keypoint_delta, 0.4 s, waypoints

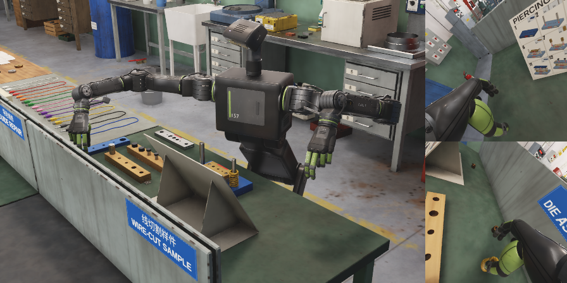R -531 828 1839, 2 100 -1, -2 -1 -100, 55, tips 15 12 124, 24 82 125, 6 82 125, -10 40 66, -21 39 59. L 300 728 1408, -1 100 0, 46 0 89, 69, tips 15 -5 124, 23 -88 125, 6 -89 126, -10 -40 66, -21 -39 59. Base. Camera 939, -1 41 91, 100 3 0

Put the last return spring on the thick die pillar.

R463518512500501505497501496t500500500i500500500m500500500r500500500l500500500 L500500500498500496502500504i500500500m500500500r500500500l500500500
